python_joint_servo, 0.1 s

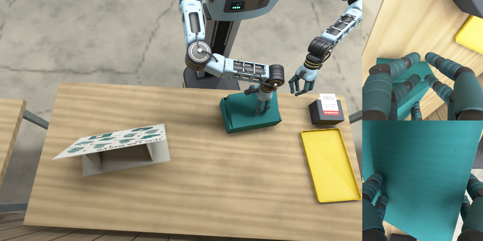R joints 77 11 -92 83 76 -84 -107, 459 25 896, 2 0 -100, -100 0 -2, 108, tips 19 -63 131, 19 62 131, -19 62 131, -19 -62 131. L joints 62 70 -80 128 53 -65 -96, 454 219 919, 42 -11 -90, 86 37 36, 6, tips 19 11 131, 19 -11 131, -19 -11 131, -19 11 131. Torso joints 729. Base. Camera 815 -408 1857, -32 6 -95, 18 98 0
right.servo_j([1.341, 0.184, -1.601, 1.444, 1.331, -1.459, -1.864])
right.gripper.move(0.108)
right.move_thumb(0.019, -0.063, 0.131)
right.move_index(0.019, 0.062, 0.131)
right.move_middle(-0.019, 0.062, 0.131)
right.move_ring(-0.019, -0.062, 0.131)
left.servo_j([1.082, 1.225, -1.399, 2.238, 0.920, -1.128, -1.669])
left.gripper.move(0.006)
left.move_thumb(0.019, 0.011, 0.131)
left.move_index(0.019, -0.011, 0.131)
left.move_middle(-0.019, -0.011, 0.131)
left.move_ring(-0.019, 0.011, 0.131)
torso.move(0.729)
base.move(0.000, 0.000, 0.000)

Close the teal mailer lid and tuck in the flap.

right.servo_j([1.334, 0.164, -1.582, 1.392, 1.393, -1.497, -1.906])
right.gripper.move(0.090)
right.move_thumb(0.019, -0.052, 0.133)
right.move_index(0.019, 0.046, 0.134)
right.move_middle(-0.019, 0.046, 0.134)
right.move_ring(-0.019, -0.046, 0.134)
left.servo_j([1.188, 1.113, -1.407, 2.067, 1.209, -1.280, -2.080])
